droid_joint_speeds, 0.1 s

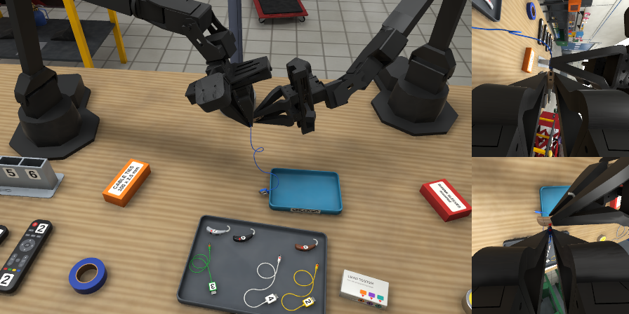R joints 63 15 80 3 61 71, 291 -4 189, 15 38 -91, 14 90 40, 4. L joints 56 4 126 136 34 120, 267 15 182, 17 -96 -23, -1 -23 97, 8. Camera 826 -71 633, -71 6 -71, 9 100 -1

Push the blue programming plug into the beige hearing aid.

[0.00, 0.00, 0.02, 0.05, -0.02, 0.00, 1.00, 0.00, 0.00, 0.00, 0.02, -0.03, 0.00, 0.95]
